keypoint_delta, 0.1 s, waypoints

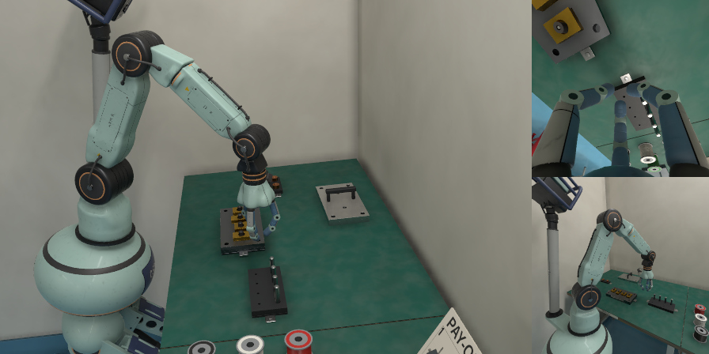R -71 709 1183, -1 100 0, 64 1 -77, 21, tips 0 -18 147, 16 9 146, -16 9 147. Base. Camera 817, -3 42 91, 100 7 0

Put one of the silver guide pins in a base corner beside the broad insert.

R525498451509501500493500500t500500500i499500500m501500500 B500500500
